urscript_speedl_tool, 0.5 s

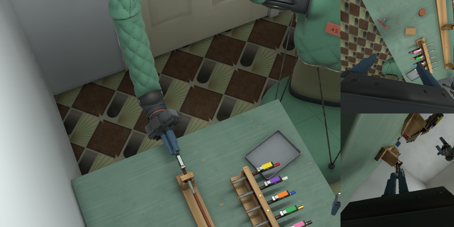R -84 1614 761, 38 0 -93, 74 -60 30, 8. L 386 1377 456, 0 100 0, -96 0 27, 110. Camera 1693, -5 87 48, 100 6 0

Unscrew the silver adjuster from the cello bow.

speedl(in_tool([0.000, -0.001, 0.004, 0.01, -0.01, 0.61]), a=5) # right
rq_move(210) # right
speedl(in_tool([-0.002, 0.000, -0.001, 0.00, 0.00, 0.00]), a=5) # left
rq_move(0) # left
